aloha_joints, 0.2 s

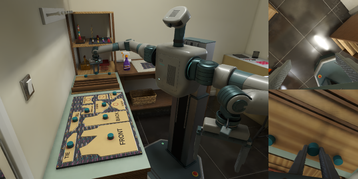R joints 92 103 -101 75 75 -74 -109, 277 -930 69, -3 -31 -95, 100 -8 0, 33. L joints 87 99 -77 132 -83 97 -112, 334 511 174, 0 0 -100, 57 -82 0, 128. Torso joints 664. Base. Camera 811 724 679, -47 -77 -44, -85 53 -1
[1.516, 1.727, -1.348, 2.301, -1.453, 1.688, -1.952, 1.00, 1.599, 1.799, -1.770, 1.312, 1.307, -1.286, -1.909, 0.25, 0.664, 0.000, 0.000, 0.000]

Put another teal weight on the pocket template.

[1.516, 1.727, -1.347, 2.299, -1.452, 1.689, -1.953, 1.00, 1.604, 1.840, -1.720, 1.590, 1.246, -1.409, -1.692, 0.00, 0.663, 0.000, 0.000, 0.000]
